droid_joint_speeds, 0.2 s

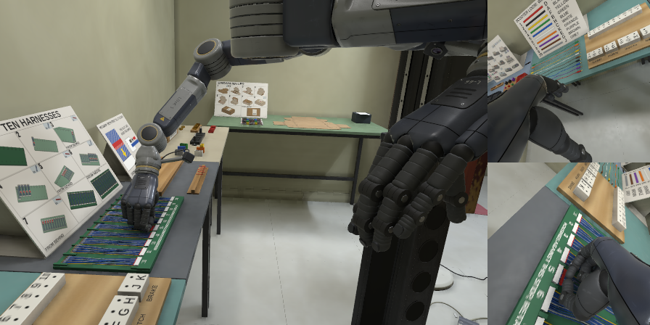R joints 38 74 -131 59 -27 30 90, 520 -180 1, 0 0 -100, 36 93 0, 0, tips 18 37 107, 19 52 108, 6 43 74, -10 41 66, -21 39 60. L joints -5 85 90 131 -54 -113 -118, 302 380 274, 0 0 -100, -100 0 0, 96, tips 15 12 123, 21 -106 124, 4 -106 125, -13 -107 122, -28 -104 102. Torso joints 653. Base. Camera 559 603 411, -33 -90 -28, -94 33 4

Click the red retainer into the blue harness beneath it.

[0.03, 0.01, -0.03, 0.09, -0.01, -0.06, 0.02, 1.00, 0.001, 0.011, 0.000, 0.000, 0.000, 0.000, 0.000, 0.000, 0.000, 0.000, 0.000, 0.000, 0.000, 0.000, 0.000, 0.00, 0.00, 0.00, 0.00, 0.00, 0.00, 0.00, 0.00, 0.000, 0.000, 0.000, 0.000, 0.000, 0.000, 0.000, 0.000, 0.000, 0.000, 0.000, 0.000, 0.000, 0.000, 0.000, 0.000, 0.000, 0.000, 0.00]
